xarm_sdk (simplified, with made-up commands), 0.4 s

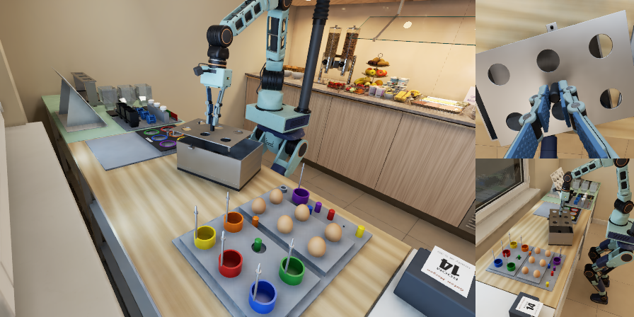R 489 130 208, 10 3 -99, 35 -94 1, 15. Base. Camera 1002 846 491, -60 -66 -45, -76 65 7
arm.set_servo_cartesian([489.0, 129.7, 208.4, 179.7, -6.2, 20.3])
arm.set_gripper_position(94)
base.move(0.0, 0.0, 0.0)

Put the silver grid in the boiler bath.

arm.set_servo_cartesian([474.6, 165.3, 189.7, 180.0, -6.5, 20.8])
arm.set_gripper_position(0)
base.move(0.0, 0.2, 0.0)
